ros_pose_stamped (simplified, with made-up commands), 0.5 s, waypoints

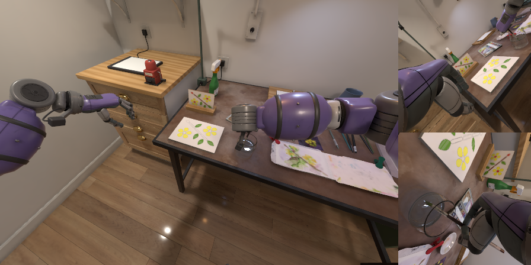R 507 -352 123, 0 -83 -56, 92 22 -33, 0, tips 18 37 106, 19 54 108, 6 45 63, -10 43 56. L 619 132 189, 13 -25 -96, -45 85 -28, 32, tips 15 -23 124, 21 -70 126, 4 -70 125, -13 -71 122. Base. Camera 176 -22 523, 66 -19 -72, -28 -96 0
right_pose: {position: {x: 0.5068, y: -0.3519, z: 0.1225}, orientation: {x: 0.484, y: 0.737, z: -0.394, w: 0.257}}
right_gripper: {position: 0.0000}
right_thumb: {thumb_x: 0.0180, thumb_y: 0.0372, thumb_z: 0.1060}
right_index: {index_x: 0.0191, index_y: 0.0540, index_z: 0.1076}
right_middle: {middle_x: 0.0064, middle_y: 0.0445, middle_z: 0.0630}
right_ring: {ring_x: -0.0100, ring_y: 0.0427, ring_z: 0.0558}
left_pose: {position: {x: 0.6192, y: 0.1316, z: 0.1892}, orientation: {x: -0.240, y: 0.960, z: -0.139, w: 0.033}}
left_gripper: {position: 0.0318}
left_thumb: {thumb_x: 0.0149, thumb_y: -0.0234, thumb_z: 0.1244}
left_index: {index_x: 0.0213, index_y: -0.0703, index_z: 0.1257}
left_middle: {middle_x: 0.0040, middle_y: -0.0701, middle_z: 0.1252}
left_ring: {ring_x: -0.0126, ring_y: -0.0708, ring_z: 0.1216}
base: {forward: 0.0000, left: 0.0000, turn_left: 0.000}

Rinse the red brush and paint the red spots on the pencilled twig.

right_pose: {position: {x: 0.4931, y: -0.3628, z: 0.1245}, orientation: {x: 0.484, y: 0.738, z: -0.394, w: 0.258}}
right_thumb: {thumb_x: 0.0170, thumb_y: 0.0482, thumb_z: 0.1010}
right_index: {index_x: 0.0219, index_y: 0.0407, index_z: 0.0972}
right_middle: {middle_x: 0.0064, middle_y: 0.0446, middle_z: 0.0630}
right_ring: {ring_x: -0.0100, ring_y: 0.0428, ring_z: 0.0557}
left_pose: {position: {x: 0.6192, y: 0.1313, z: 0.1896}, orientation: {x: -0.245, y: 0.960, z: -0.135, w: 0.033}}
left_thumb: {thumb_x: 0.0150, thumb_y: -0.0237, thumb_z: 0.1244}
left_middle: {middle_x: 0.0040, middle_y: -0.0702, middle_z: 0.1252}
left_ring: {ring_x: -0.0127, ring_y: -0.0707, ring_z: 0.1215}
base: {forward: -0.0001, left: 0.0004, turn_left: 0.000}
